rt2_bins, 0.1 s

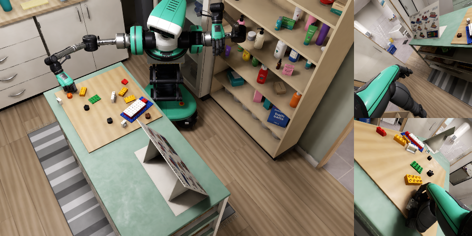R 458 -601 5, 0 0 -100, 71 70 0, 15, tips 17 25 106, 18 67 107, 6 43 70, -10 40 63, -21 39 57. L 424 279 279, 1 0 -100, -100 0 -1, 96, tips 15 12 123, 21 -106 124, 4 -106 125, -13 -107 122, -28 -104 102. Base. Camera 1857 -52 1412, -63 5 -78, 7 100 1

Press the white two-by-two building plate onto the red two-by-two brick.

0 128 128 129 128 128 128 253 128 127 128 128 129 128 128 128 127 128 128 127 128 128 128 128 128 128 128 128 128 0 128 128 128 128 128 128 128 128 128 128 128 128 128 128 128 128 128 128
